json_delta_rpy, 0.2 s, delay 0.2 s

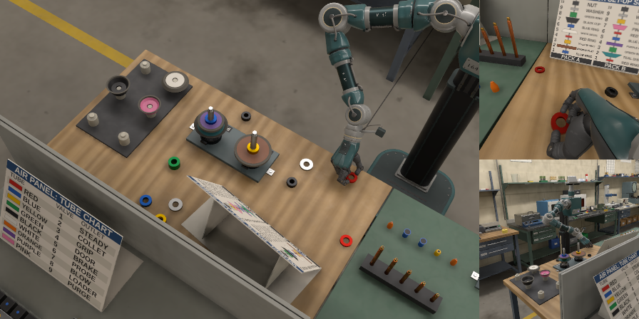R 482 -172 867, 12 48 -87, 98 -22 2, 21, tips 17 21 107, 17 70 108, 6 44 69, -10 40 61, -21 40 55. Base. Camera 1498 -11 2506, -45 -27 -85, -56 83 4

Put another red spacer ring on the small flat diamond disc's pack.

{"arm": {"position": {"x": 11.3, "y": -41.4, "z": 16.9}, "rotation": {"roll": 0.0, "pitch": 0.0, "yaw": -5.9}, "grip": 0.06, "ring": {"ring_x": 0.0, "ring_y": 1.0, "ring_z": -0.1}}}
